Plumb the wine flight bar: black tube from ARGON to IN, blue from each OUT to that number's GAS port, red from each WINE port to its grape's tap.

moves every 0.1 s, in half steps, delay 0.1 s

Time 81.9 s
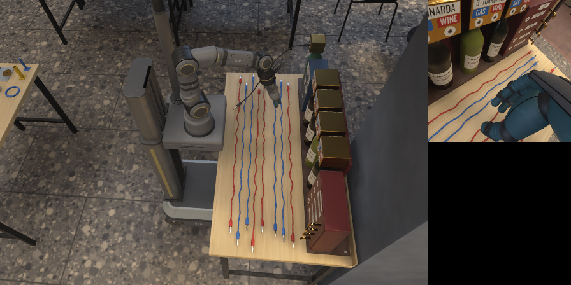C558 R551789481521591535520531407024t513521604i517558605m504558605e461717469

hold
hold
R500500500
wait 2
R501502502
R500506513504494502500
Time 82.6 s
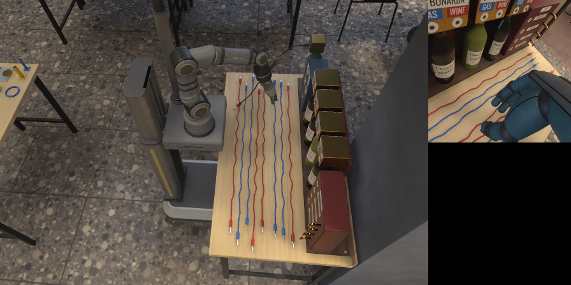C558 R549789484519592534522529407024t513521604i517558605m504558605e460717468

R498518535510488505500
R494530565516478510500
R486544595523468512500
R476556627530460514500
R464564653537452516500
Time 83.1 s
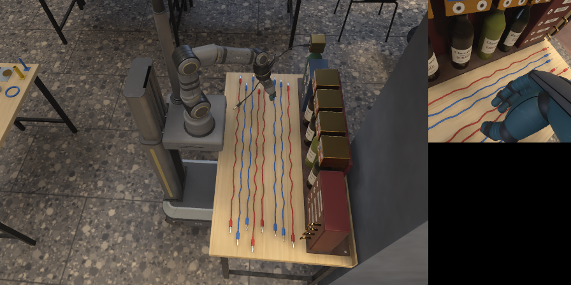C558 R547796498508589546534541415024t513521604i517558605m504558605e464717470

R450570673543448516500
R436572688548446514500
R424570695552448511500
R418570692550452507500
R416570680547460500500e544512562
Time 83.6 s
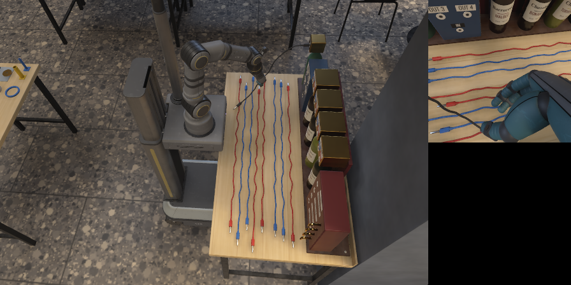C558 R531811539477568570556568452024t513521604i517558605m504558605e473717477

R423576659540472492500e539518571
R432582633531484484500e531522581
R443594600518494477500e527528587
R455602564501504470500e518534590
R466606528486512465500e509536589
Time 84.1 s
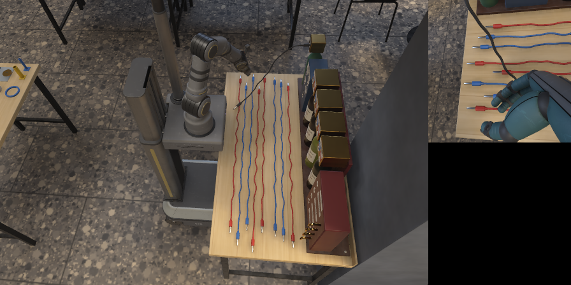C558 R519826563476559577566568469024t513521604i517558605m504558605e480722493

R484596500472518461500e501538582
R501580476461522460500e498538572
R511566454453526463500
R510554437446528470500
R499548428441528479500e493532548
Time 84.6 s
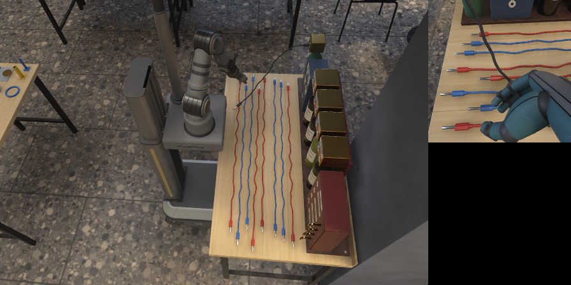C558 R520843559504579562574539446024t513521604i517558605m504558605e480729507

R483542420438528489500e492530543
R467538418439524499500e491528539
R456532420443522506500e491526533
R449526428447518511500e493522529
R450520438455516515500e494520524
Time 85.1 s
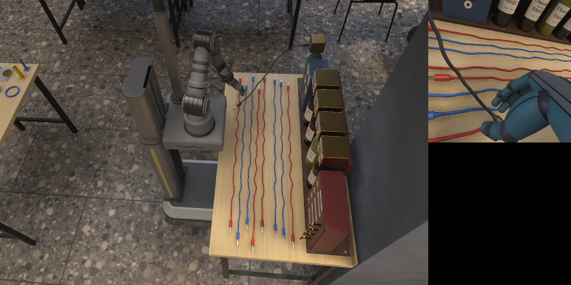C558 R514851542513596524564511424024t513521604i517558605m504558605e478734514

R455514449462512514500e495516519
R463508463472510513500e498512513
R477504475482506510500
hold
hold
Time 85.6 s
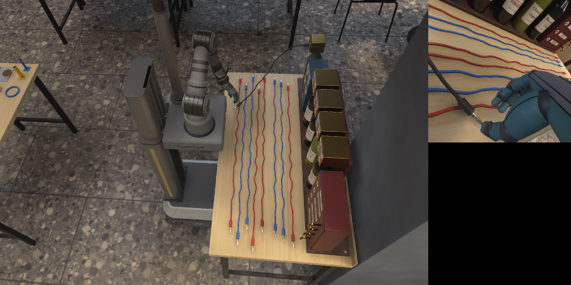C558 R507853534506600505559500419024t513521604i517558605m504558605e477737517

hold
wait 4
R502498496
hold
hold
hold
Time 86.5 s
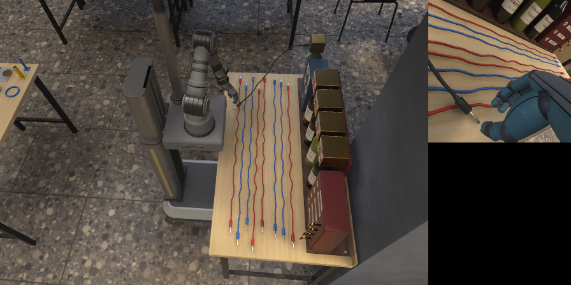C558 R507853534506600505559500419024t513521604i517558605m504558605e477736517

R503500500
R508504501
R517512501500498497500
R529524504502498496500
R538536505503496495500
R542546506
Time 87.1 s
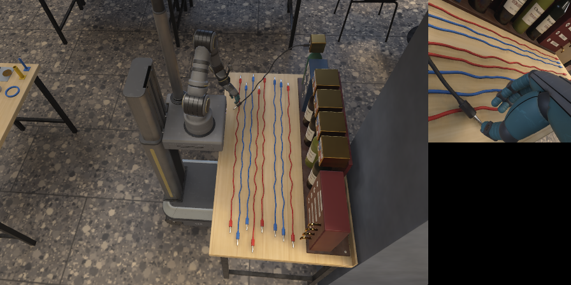C558 R510856535508600505560500420024t513521604i517558605m504558605e479739519

R539552506505496496500
R529550504503498497500
R518542503
R508530501
R504520499
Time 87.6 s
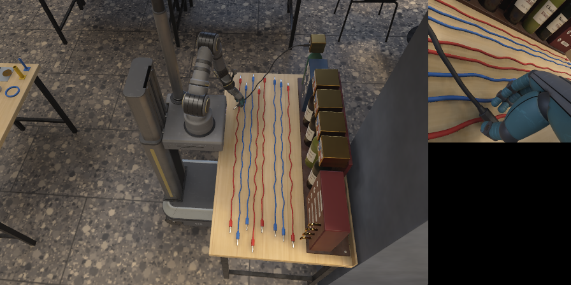C558 R516865536509599507561500421024t513521604i517558605m504558605e481747524

hold
hold
hold
Rt500502500i500497500m500498500
Rt500504500i500495500m500495500
Rt500504500
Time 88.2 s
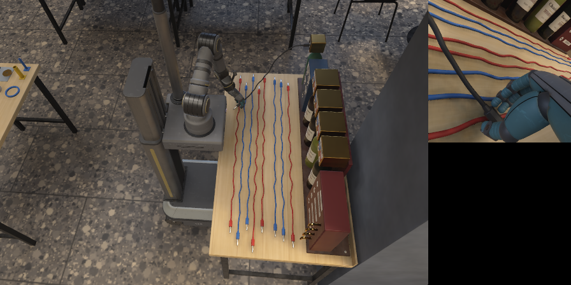C558 R516867536509599507561500421020t513523604i517555605m504556605e482748525

Rt500504500i500495500m500495500
Rt500504500i500495500m500495500
Rt500504500i500495500m500495500
Rt500499500i500499500m500497500
Rt500507498i500495498m500499499
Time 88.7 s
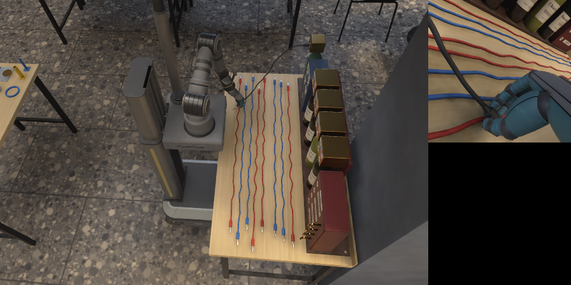C558 R516867536509599507561500421013t513525605i517550606m504550606e482748525

Rt501516495i500491496m500497498
Rt502522492i500487495m500495497
Rt502520492
Ri499487495m500493497
hold
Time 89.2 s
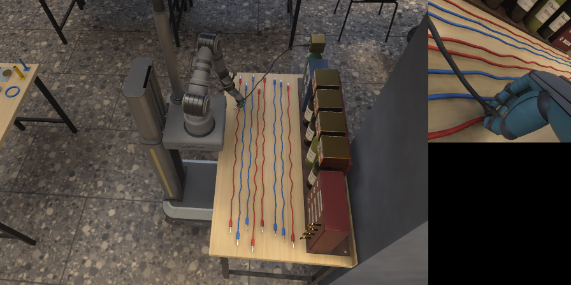C558 R516867536509599507561500421010t513528604i519549605m503550605e482748525

Rt502519493
hold
hold
R502492499
R502486499
R502474499498496501500
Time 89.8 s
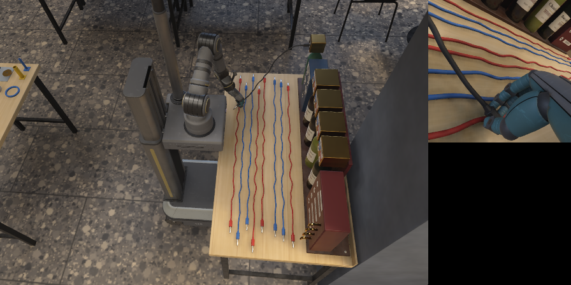C558 R516866536509599507561500421010t513528604i518549605m503550605e482747525

R504464499498490501500e489472483
R508456501496480501500
R514454501494470502500
R521456500493460504500
R528462500493456504500
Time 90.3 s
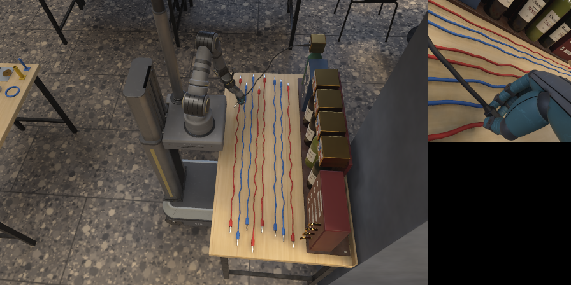C558 R517859536507600506570499428010t513528604i518549605m503550605e480741520

R535468502491452505500
R538474502491452505500
R541478502491450505500
R542482504492450506500
R544484502492452506500
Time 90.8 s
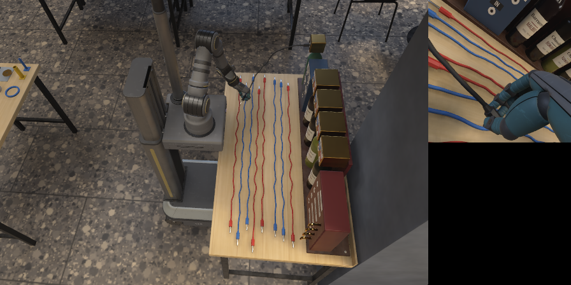C558 R524853537503600501589498455010t513528604i518549605m503550605e481736516

R545486504492452506500
R547488503493452504500e505490488
R548490501493450504500e505492490
R545490501493450504500
R545492501492450506500
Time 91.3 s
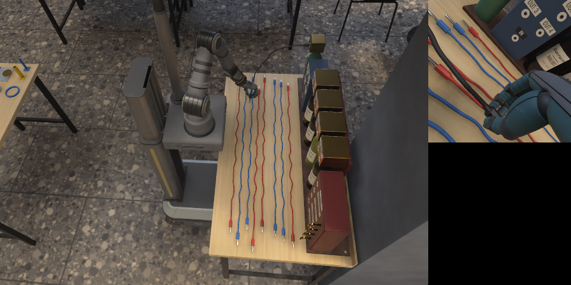C558 R534851538500600495600500491010t513528604i518549605m503550605e483734513

R545492501491452505500
R548494501491452505500
R547494503493450504500
R548496501494450505500
R545496501492450506500
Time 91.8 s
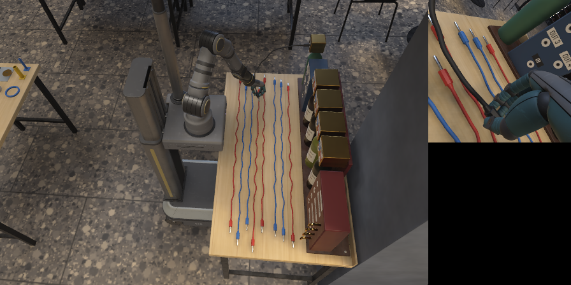C558 R543850538499599489597504525009t513528604i518549605m503550605e487734511

R545498501492452506500
R547498500491452505500
R547498500493452504500
R547500500494450505500
R547500500494450505500
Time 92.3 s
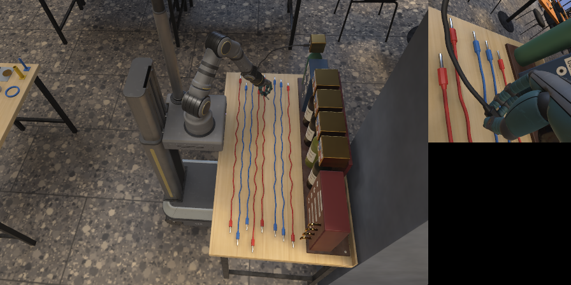C558 R551850539500599483584509553009t513528604i518549605m503550605e495736506

R547500500492450506500
R545500501492450506500
R544502500492450506500
R546502498494452505500
R546504498493452504500
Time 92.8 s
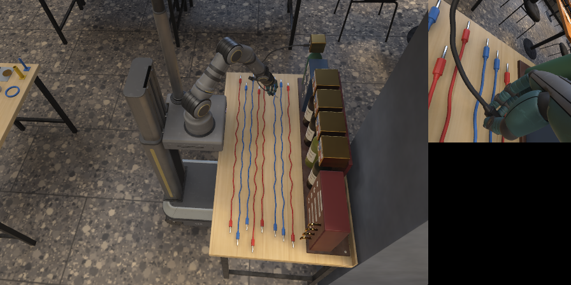C558 R561850539503597478561516578009t513528604i518549605m503550605e506739500

R546504498493452504500
R546506498491450505500
R546506498492452506500
R547506497494454505500
R547508497495460504500
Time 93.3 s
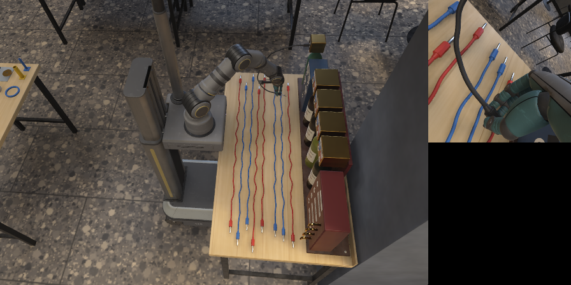C558 R571852539508596474528523593009t513528604i518549605m503550605e514746496

R547508494495468504500
R543510495497476503500
R536508496498484501500
R526506497500490500500
R516502497
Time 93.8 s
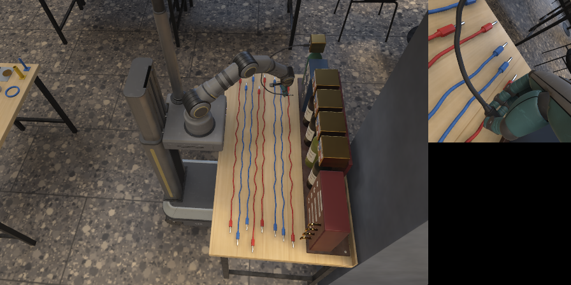C558 R579854538511596473511526596009t513528604i518549605m503550605e519754495

hold
hold
hold
R504498499499500498500
R510498497
R520498496499498498500
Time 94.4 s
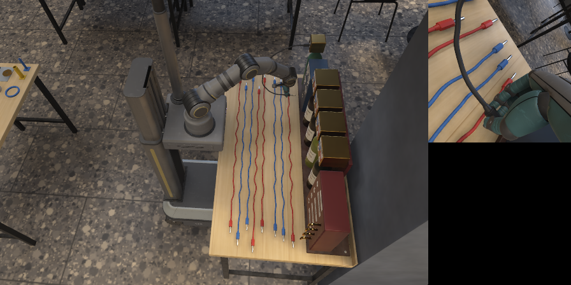C558 R580854538512596473510526596009t513528604i518549605m503550605e520755495

R530498495
R536498493500496500500i499486494m501493497
R539498493
R536500493500496497500
R532498494499498496500
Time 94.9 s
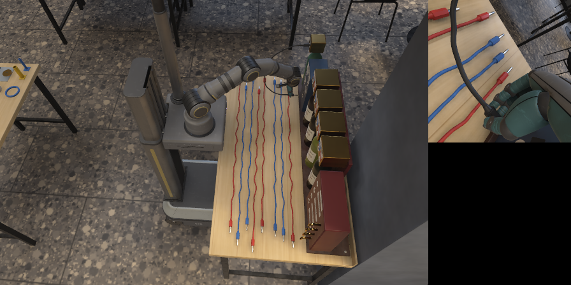C558 R587854537512595473509526596009t513528604i518549605m504550605e522761495

R529498497499498493500e503518510
R526498497499498490500
R523498496500496487500
R519498497498496486500
R515498496498496488500
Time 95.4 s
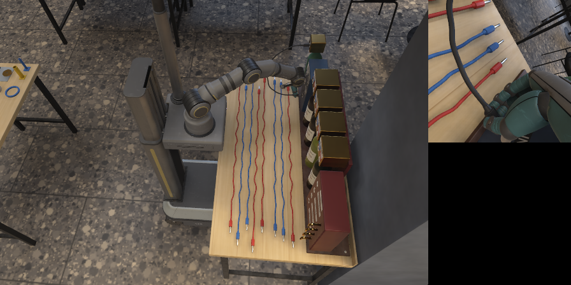C558 R592854537518594473508526596009t514527604i519549605m504550605e523763496

R513498497499498490500
hold
hold
hold
hold
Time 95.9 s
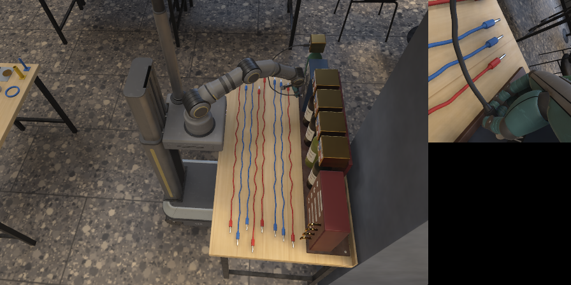C558 R594854537523593472508526596009t514527604i519549605m504549605e523762496

hold
R500498497t500510497i499493498m500497499
R497498497t499500500i500499500m500499500
Rt500499500i500501500m500501500
Rt500499500i500501500m500502500
R499498498499500496500t500499500i500502500m500502500
R496498498499498493500t500498500i500503500m500503500
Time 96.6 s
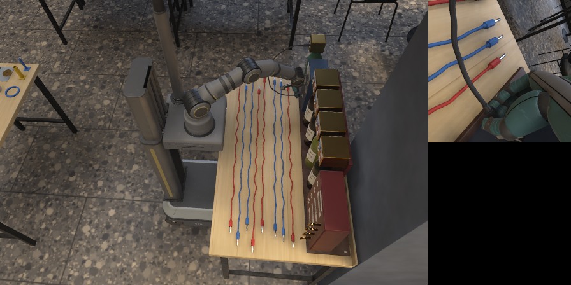C558 R594854537523593472509526596014t514525605i519551606m504552605e522762496

R493500498497496484500t500496500i500506500m500504500
R490500498498494476500t499497500i499504500m500504500
R487502500497492466500
R486502499498490460500t499500500
R486502499495488457500
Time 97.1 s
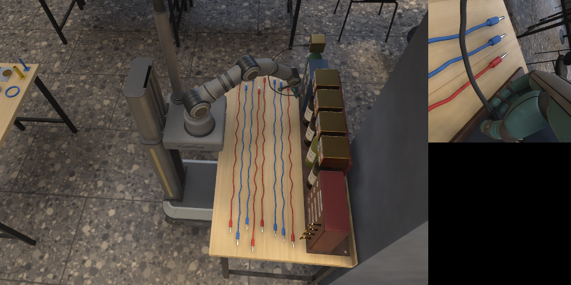C558 R593854537538588472509526596022t513522605i518556606m504556605e520756495

R485502497495488454500
R483502499494488453500
R483504499494488453500
R484504500495488454500
R486504499495488454500
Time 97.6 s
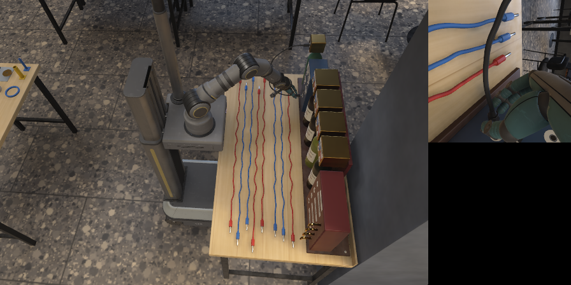C558 R590854537565571473510527596022t513522605i518556606m504556605e519752493

R486502499496490459500
R489502499497490463500
R492502499498492473500
R495502497499494480500
R496500498498498488500
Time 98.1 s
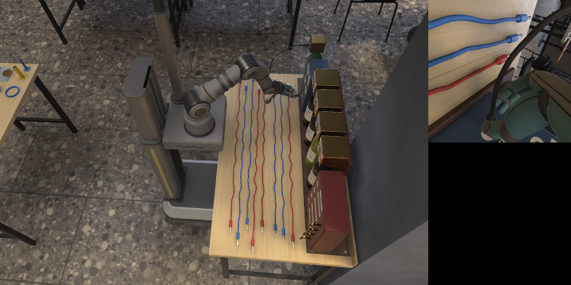C558 R589854537583550477510526596022t513522605i518556606m504556605e520754494

hold
hold
Rt500504500i500496500m500497500
R500500497t500506500i500494500m500495500
Ri500494500m500495500
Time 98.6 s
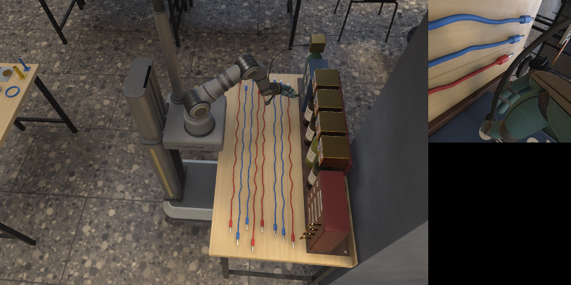C558 R588854537585548477511527596018t513524605i518554606m504555605e520755495

Rt500505500i500494500m499495500
Rt500505500i500494500m499495500
Rt500505500i500493500m500495500
Rt500505500i500494500m500494500
Rt500508497i499493497m500496498
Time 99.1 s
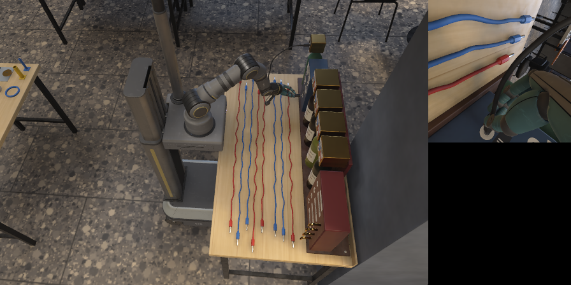C558 R588854537585548477511527596004t513530605i518546606m503548606e520755495

Rt502524489i498483492m501491495
Rt505537479i497474486m501486492
Rt505539476i497472484m501484492
R503498497
R509498498t504533482i497477488m501486493
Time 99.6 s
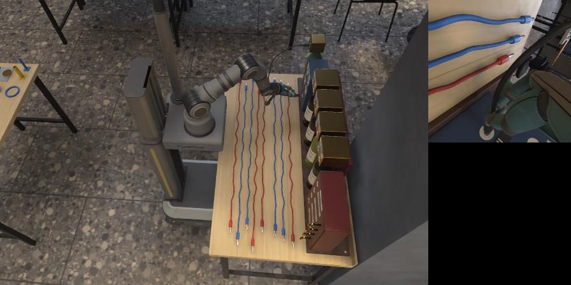C558 R588854537585548477511527596001t513532605i518543606m504548606e520755495

R516498497t503529486i497480490m500488494
R523498493t504533483i497478488m499486493e509510489
R530498493t505536479i497475486m499485492
R535498492t505539476i496473484m502484491
R535500492
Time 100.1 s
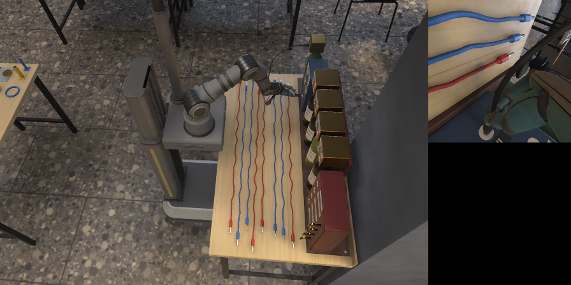C558 R590854537585548478510527596001t514532605i518543606m505548606e521755494

R535500492
hold
hold
R512498495
R505498496
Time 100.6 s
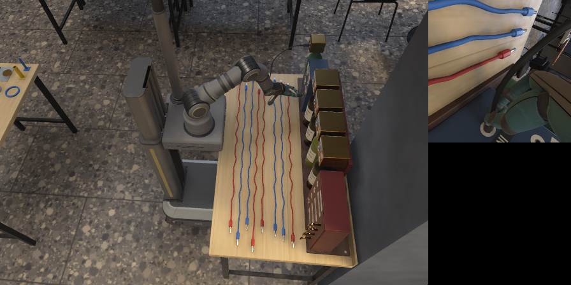C558 R592854537585548478510527596000t514532605i518543606m502547606e521756493

R497498497
R492498496
hold
R493500498
hold
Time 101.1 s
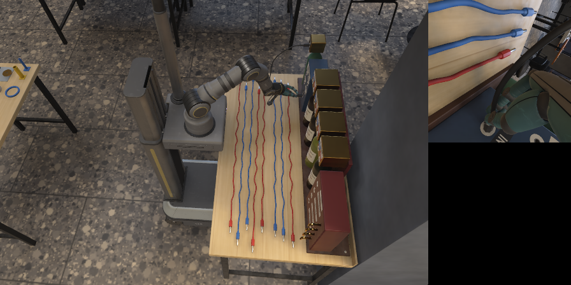C558 R591854536585548477511527596001t514532605i518543606m502548606e521756493

hold
Rt505538477
Rt503528485i498482490m502489493
Rt500507496i499502499m501501497
Rt499491500i500512500m501509499
Rt500488500i500516500m500510499
Rt500486500i500513499m501509500
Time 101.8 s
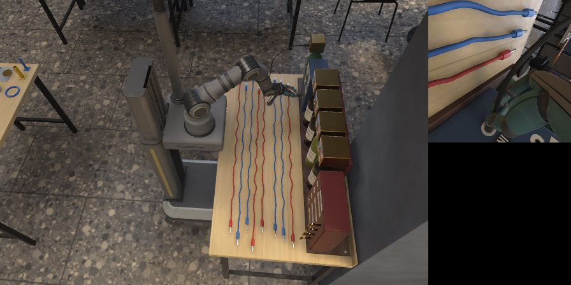C558 R591854536585548477511527596019t513524604i518556606m502556605e521756493

Rt500493500i500505499m501503500
Rt500498500
R499498498i500499501
R496492498t500501500
R492484499
R479474500501502504500
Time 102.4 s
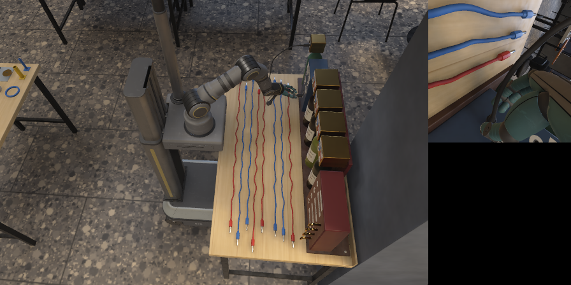C558 R590854537585548477511527596025t513520604i518558606m504558605e520755493

R463466500502504509500
R443460498505508519500
R426458497508512525500
R411462494510516533500
R402468496512518539500
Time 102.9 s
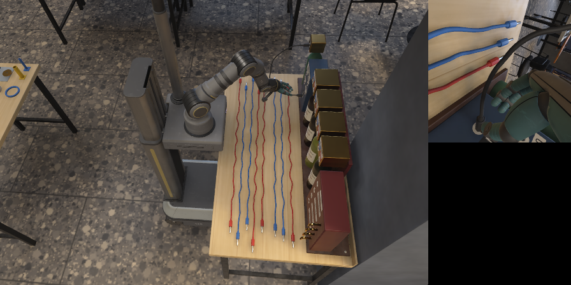C558 R581847536579557475512525596025t512521604i518558606m504558605e514744493

R398472500512520542500
R396476504512522545500
R397480511512522545500
R398482515513524544500
R403486522515526540500
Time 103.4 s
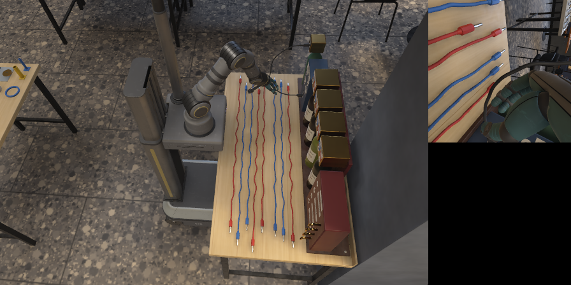C558 R560843537555578471519522596025t512521604i518558606m504558605e503733492

R410490526517530533500e458476509
R416494531519534526500
R423496533521538519500
R430498535520542514500
R437498537522544510500
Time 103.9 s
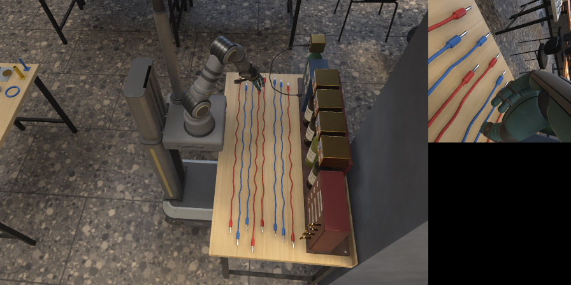C558 R541842543532591473536515592025t512521604i518558606m504558605e496729494

R441500539521546509500
R447500542522546508500
R452502548522546508500
R461502553522544508500
R475504557521544506500
